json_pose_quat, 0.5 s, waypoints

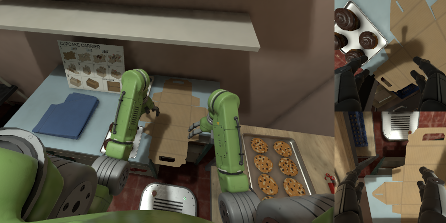R 386 -131 134, -1 0 -100, 0 100 0, 126, tips 18 -74 147, 18 74 147, -18 74 147, -18 -74 147. L 429 165 147, 0 0 -100, 73 -68 0, 102, tips 18 59 147, 18 -58 147, -18 -58 147, -18 58 147. Base. Head 8 57. Camera 101 10 744, 54 8 -84, 14 -99 0
{"right": {"position": [0.386, -0.131, 0.134], "rotation": [0.003, 0.000, -1.000, 0.002], "gripper": 0.126, "thumb": [0.018, -0.074, 0.147], "index": [0.018, 0.074, 0.147], "middle": [-0.018, 0.074, 0.147], "ring": [-0.018, -0.074, 0.147]}, "left": {"position": [0.429, 0.165, 0.147], "rotation": [0.000, 0.917, 0.398, -0.001], "gripper": 0.102, "thumb": [0.018, 0.059, 0.147], "index": [0.018, -0.058, 0.147], "middle": [-0.018, -0.058, 0.147], "ring": [-0.018, 0.058, 0.147]}, "base": [0.000, 0.000, 0.000], "head": [0.141, 0.995]}

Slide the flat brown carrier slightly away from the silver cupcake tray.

{"right": {"position": [0.448, -0.073, 0.109], "rotation": [0.001, 0.000, -1.000, 0.000]}, "left": {"rotation": [-0.003, 0.619, 0.785, -0.001], "gripper": 0.070, "thumb": [0.018, 0.046, 0.147], "index": [0.018, -0.037, 0.147], "middle": [-0.018, -0.037, 0.147], "ring": [-0.018, 0.037, 0.147]}}
